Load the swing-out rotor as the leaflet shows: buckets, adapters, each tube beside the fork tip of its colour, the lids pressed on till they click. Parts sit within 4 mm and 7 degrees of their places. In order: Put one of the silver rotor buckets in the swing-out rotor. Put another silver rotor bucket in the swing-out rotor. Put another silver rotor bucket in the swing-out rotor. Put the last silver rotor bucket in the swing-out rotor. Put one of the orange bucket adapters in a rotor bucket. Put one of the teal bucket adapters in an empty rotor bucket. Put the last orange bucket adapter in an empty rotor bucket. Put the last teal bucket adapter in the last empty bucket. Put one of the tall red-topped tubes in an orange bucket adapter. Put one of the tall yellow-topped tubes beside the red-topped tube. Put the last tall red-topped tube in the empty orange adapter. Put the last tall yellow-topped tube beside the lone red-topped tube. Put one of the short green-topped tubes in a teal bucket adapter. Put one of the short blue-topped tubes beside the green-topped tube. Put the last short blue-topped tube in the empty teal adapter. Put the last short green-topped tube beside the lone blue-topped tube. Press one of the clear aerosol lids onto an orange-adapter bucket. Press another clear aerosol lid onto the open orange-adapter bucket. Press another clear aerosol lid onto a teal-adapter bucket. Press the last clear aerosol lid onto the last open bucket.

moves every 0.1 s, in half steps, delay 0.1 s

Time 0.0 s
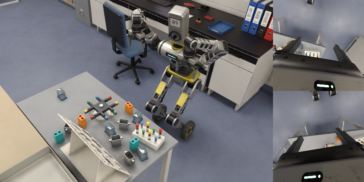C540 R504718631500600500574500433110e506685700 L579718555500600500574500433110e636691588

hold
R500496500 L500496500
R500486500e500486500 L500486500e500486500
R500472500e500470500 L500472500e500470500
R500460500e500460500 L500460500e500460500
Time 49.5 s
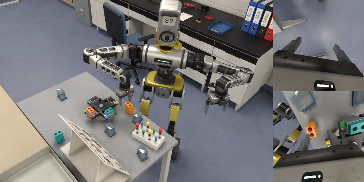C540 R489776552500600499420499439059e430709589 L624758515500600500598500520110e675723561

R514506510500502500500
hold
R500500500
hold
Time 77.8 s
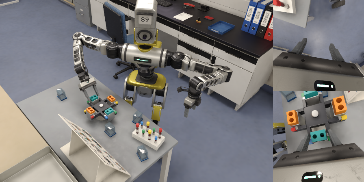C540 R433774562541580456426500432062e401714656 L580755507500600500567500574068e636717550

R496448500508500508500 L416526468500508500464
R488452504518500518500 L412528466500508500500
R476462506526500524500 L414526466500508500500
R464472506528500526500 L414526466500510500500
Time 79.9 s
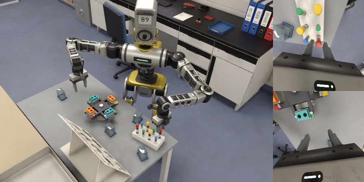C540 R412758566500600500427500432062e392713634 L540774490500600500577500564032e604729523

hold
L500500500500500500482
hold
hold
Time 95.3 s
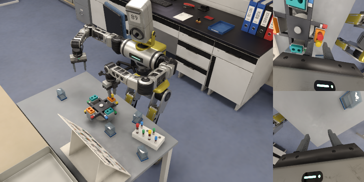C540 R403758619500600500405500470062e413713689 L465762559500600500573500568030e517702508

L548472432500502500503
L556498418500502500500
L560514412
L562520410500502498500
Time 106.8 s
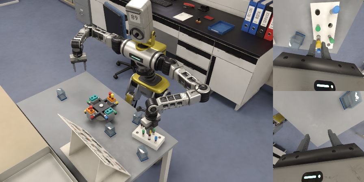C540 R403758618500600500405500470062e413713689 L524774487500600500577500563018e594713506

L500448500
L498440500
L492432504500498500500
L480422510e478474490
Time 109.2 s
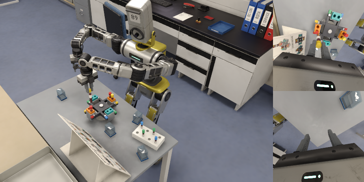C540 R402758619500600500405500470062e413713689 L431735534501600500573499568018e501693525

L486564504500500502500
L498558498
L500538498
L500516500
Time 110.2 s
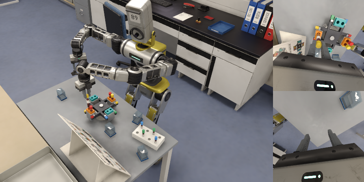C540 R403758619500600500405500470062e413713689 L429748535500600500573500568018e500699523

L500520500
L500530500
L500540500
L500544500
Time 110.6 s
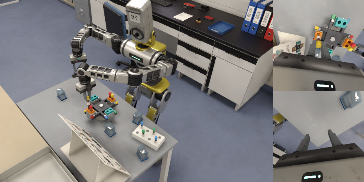C540 R403758619500600500405500470062e413713689 L429754535500600500573500568018e500702522

L500546500
L500546500e502518496
L500544500e500514498
L500532500
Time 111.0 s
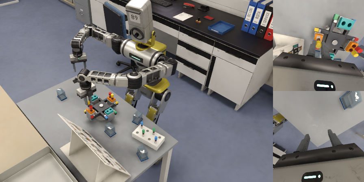C540 R403758619500600500405500470062e413713689 L429764535500600500573500568018e500707521

L500520500
L500510500
hold
hold
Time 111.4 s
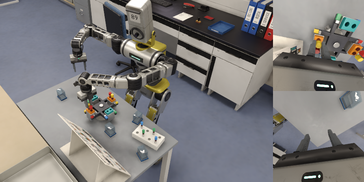C540 R403758619500600500405500470062e413713689 L429767535500600500573500568018e500708521

L500504500500500500512
hold
hold
hold
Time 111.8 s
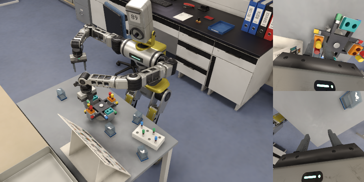C540 R403758619500600500405500470062e413713689 L429768535500600500573500568030e500708521

L500494500
L500472500
L504450498500498500500
L524442488500486500500
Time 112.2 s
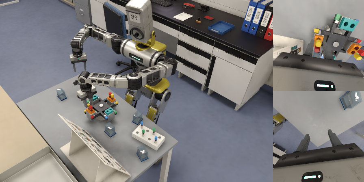C540 R403758619500600500405500470062e413713689 L430762534500600500573500569030e500705521

L546450476500472500500
L568478466500466500500
L580506460500466500500
L586518456500464500500
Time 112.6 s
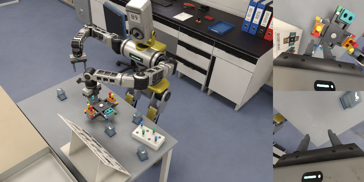C540 R403758619500600500405500470062e413713689 L441757529500600500558501582030e509701514

L590520456502464498500
L590520458502464498500
L588522458500464498500
L588520456500464500500
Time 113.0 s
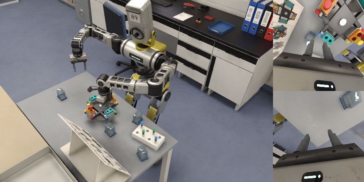C540 R403758619500600500405500470062e413713689 L462761519500600500531500595030e532702501

L588520456500466500500
L588520458500466498500
L588520458500464498500e586504490
L588518458500464498500e588502496
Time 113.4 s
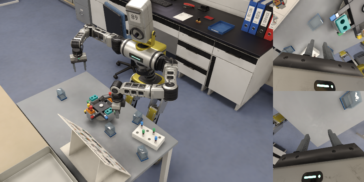C540 R403758619500600500405500470062e413713689 L481766509500600500504500600030e552704496

L588518456500464500500
L586520456500464500500
L586520458500466498500
L584518458500466498500
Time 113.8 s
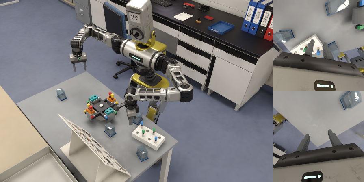C540 R403758619500600500405500470062e413713689 L500770500500600500478500597030e572706498

L580518462500468500500
L564514470500474500500
L544510480500482498500
L522504488
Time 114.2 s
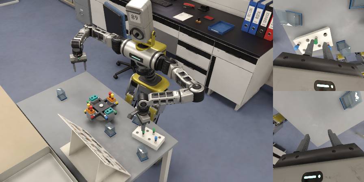C540 R403758619500600500405500470062e413713689 L514773494500600500460500592030e584709501

L506502496500498500500
hold
hold
L500518500
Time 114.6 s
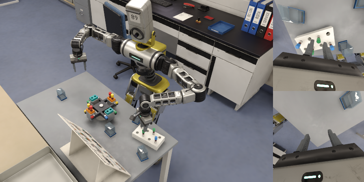C540 R403758619500600500405500470062e413713689 L515773493500600500458500591030e586710502

L500534500
L500536500
L500528500
L500516502
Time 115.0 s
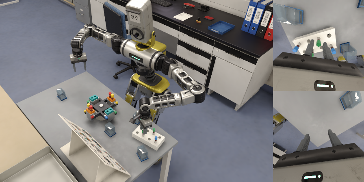C540 R403758619500600500405500470062e413713689 L515780493500600500458500591030e586712502

hold
L500500500
L500500500500500500482
hold
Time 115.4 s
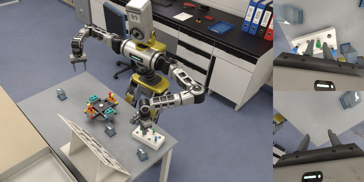C540 R403758619500600500405500470062e413713689 L515781493500600500458500591030e586712502

hold
hold
L500496500
L500478500500500500496e502486502
L500456498
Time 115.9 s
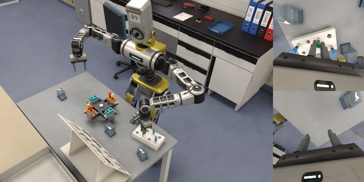C540 R403758619500600500405500470062e413713689 L515780493500600500458500591015e586712502

L500444500
L496440502
L482432512
L466428526
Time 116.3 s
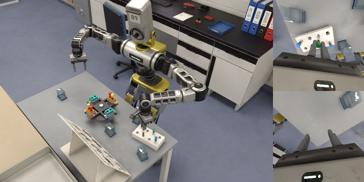C540 R403758619500600500405500470062e413714689 L515769493500600500458500591015e586708503

L444446544
L428470556
L420484562e414472482
L418490564500498500500e412474486
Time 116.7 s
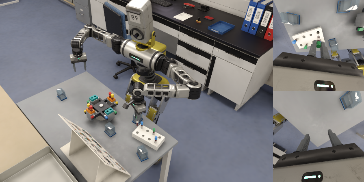C540 R403758619500600500405500470062e413713689 L502757504500600500458500591015e571701498

L416492564e406478492
L416494564e406482498
L418492564
L418492564
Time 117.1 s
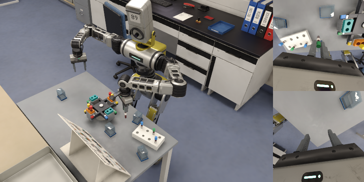C540 R402758618500600500405500470062e413713689 L483756517501600500457501590015e550697498

L420492562
L426494556
L442494544
L460496532500498502500
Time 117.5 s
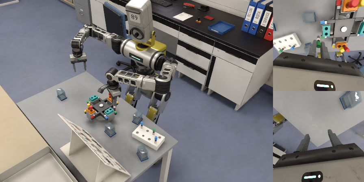C540 R402758619500600500405500470062e413713689 L468754529501600500457501590015e535695501

L480498516
hold
hold
hold
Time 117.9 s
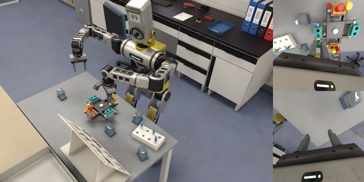C540 R403758619500600500405500470062e413713689 L463754533500600500456500590015e529695503

L500508500
L502514500
L502518500
L500520500
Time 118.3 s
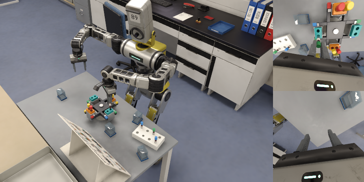C540 R403758619500600500405500470062e413713689 L463756533500600500456500590015e529696503

L500530502
L500540502
L500544500
L500544500e494514500
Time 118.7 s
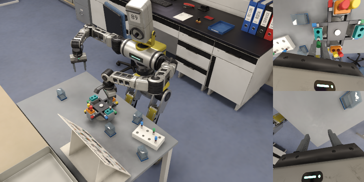C540 R403758619500600500405500470062e413713689 L463763533500600500456500590015e528700502

L500532500
L500520500
L500510498
hold
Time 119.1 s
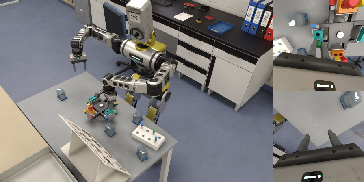C540 R403758619500600500405500470062e413713689 L463769533500600500456500590015e527702502

hold
L500504498500500500512
hold
hold
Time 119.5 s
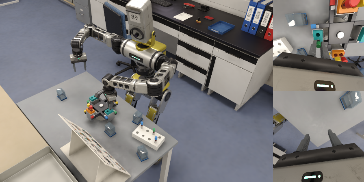C540 R403758619500600500405500470062e413713689 L463769533500600500457500590026e527702502

L500500500
L500486500
L500460500
L512446490
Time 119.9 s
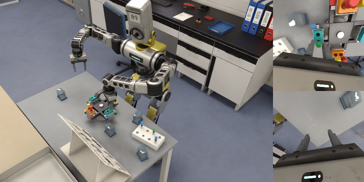C540 R403758618500600500405500470062e413713689 L463766533500600500457500590027e528700503

L534446476
L556466458500502500503
L570494446
L578516440
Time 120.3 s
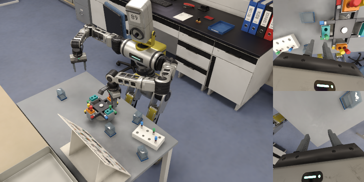C540 R403758619500600500405500470062e413713689 L474758525499600500457500590030e541698499

L580522440
L580520440
L580520438500500498500e590512500
L580520438
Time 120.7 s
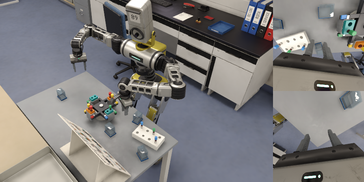C540 R403758619500600500405500470062e413713689 L489762514499600500457500590030e557701497

L580518440
L580520440
L580520438500502498500
L580520438
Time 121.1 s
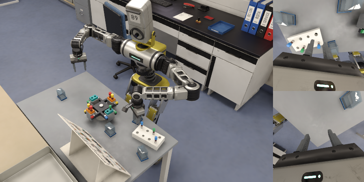C540 R403758619500600500405500470062e413713689 L507767500500600500457500590030e577705499

L580520438
L578520440
L574518442
L564516452
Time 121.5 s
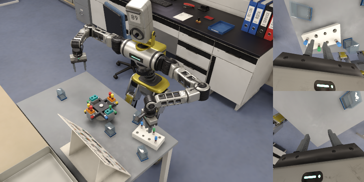C540 R403758619500600500405500470062e413713689 L526771486500600500458500591030e595711507

L548510464
L528506476
L512502490
hold
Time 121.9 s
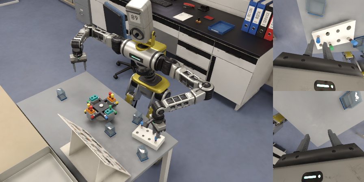C540 R403758619500600500405500470062e413713689 L533773480500600500458500591030e599712509

hold
hold
L498520500e498494500
L498538502
L500538500
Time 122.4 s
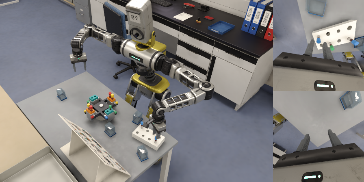C540 R403758619500600500405500470062e413713689 L533776480501600500458500591030e598711509

L502530500
L500516500
hold
hold
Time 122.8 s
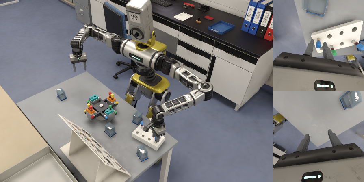C540 R403758618500600500405500470062e413713689 L533781480501600500458500591030e598712509

L500498500500500502482
hold
hold
hold
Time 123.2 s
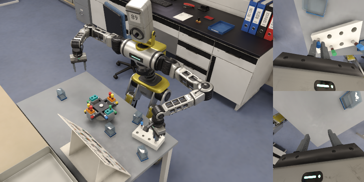C540 R403758619500600500405500470062e413713689 L533781480500600500458500591015e598712509

L500496500
L500478500500500500496
L500458500
L500446500
L498440502
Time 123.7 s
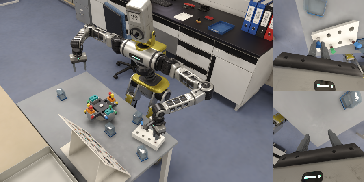C540 R403758619500600500405500470062e413713689 L533775480500600500458500591015e599711510

L480436514
L460436526
L438452540
L422468552
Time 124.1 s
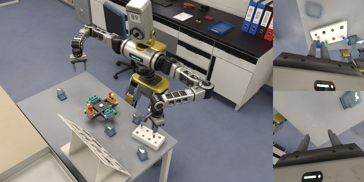C540 R403758619500600500405500470062e413713689 L527761484500600500458500591015e594708507

L416478556e434468470
L416478556
L416476556
L416476556
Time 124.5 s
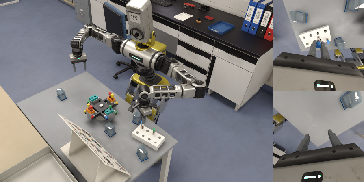C540 R403758619500600500405500470062e413713689 L509756496500600500458500591015e579702500

L416478554
L416478556500498500500
L416476556
L416476556e408470504
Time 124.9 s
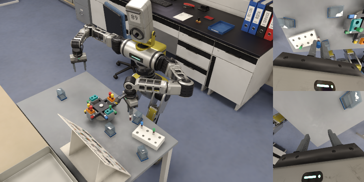C540 R403758618500600500405500470062e413713689 L491751508501600500457501590015e559696498

L416476554e408468512
L416476554
L416478556
L418482554
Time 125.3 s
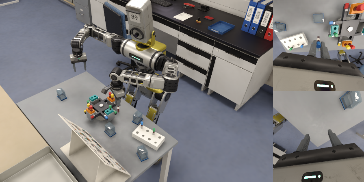C540 R403758619500600500405500470062e413713689 L472746520501600500457501590015e539691501

L432508544
L450536532
L474548516
L492542506
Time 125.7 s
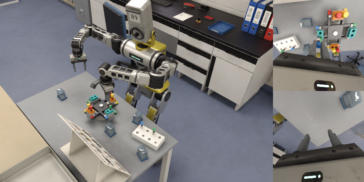C540 R403758619500600500405500470062e413713689 L459749529501600500457500590015e526693505

L500526500
hold
hold
hold
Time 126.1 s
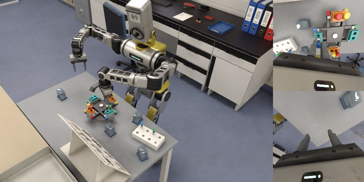C540 R403758619500600500405500470062e413713689 L459754529500600500457500590015e526694505

L502508502
L500516502
L500518500
L500520500
L500530500
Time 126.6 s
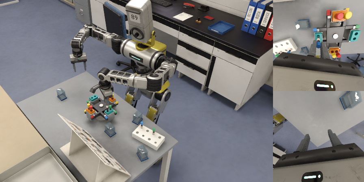C540 R403758619500600500405500470062e413713689 L459757529500600500457500590015e526696504

L500540500
L500544500
L500542500
L500532500
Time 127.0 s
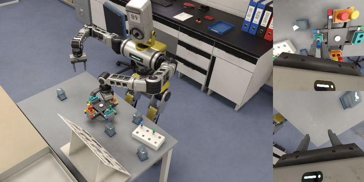C540 R403758619500600500405500470062e413713689 L459765529500600500457500590015e525701504

L500520500
L500510500
hold
L500502500
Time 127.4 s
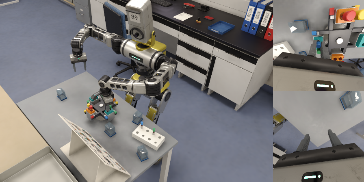C540 R403758619500600500405500470062e413713689 L459769529500600500457500590015e525702503

hold
L500502500500500500512
hold
hold
hold
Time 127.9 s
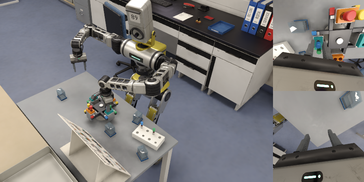C540 R403758619500600500405500470062e413713689 L459769529500600500457500590027e525702503

L500494500
L500472500
L506448498
L530446490
L558462478500500500503e562474482
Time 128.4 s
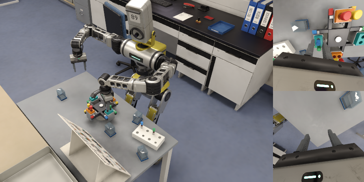C540 R402758619500600500405500470062e413713689 L460762529500600500457500590027e528698503

L582492468
L594518466
L598532464
L598532464
